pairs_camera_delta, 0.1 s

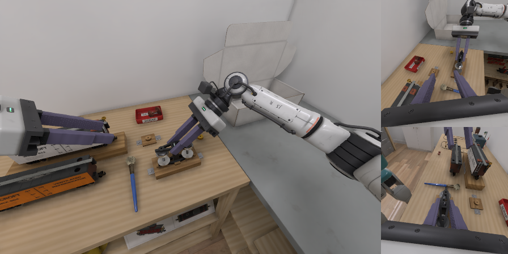R -54 61 467, -70 68 23, -37 -61 70, 27. L -223 12 371, 55 12 82, 70 47 -54, 56. Base. Camera 452, 0 -75 -67

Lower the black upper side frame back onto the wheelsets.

R: position x=+0 y=+3 z=+3 rotation rx=+0.1 ry=+0.0 rz=+0.0 grip=-27 | L: position x=+0 y=+0 z=+0
